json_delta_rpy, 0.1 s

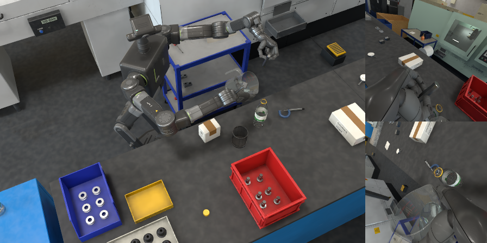R 557 -5 256, -23 95 -22, 75 3 -66, 96, tips 14 -11 122, 20 122 113, 3 117 120, -13 113 118, -28 111 98. L 643 80 380, 13 -77 -63, -98 -21 6, 1, tips 17 -35 105, 19 -58 108, 7 -45 63, -10 -43 56, -22 -42 51. Camera 752 -1236 1641, -24 53 -81, 93 36 -5

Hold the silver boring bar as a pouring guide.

{"right": {"position": {"x": 0.3, "y": 0.3, "z": -0.1}}, "left": {"grip": 0.00}}
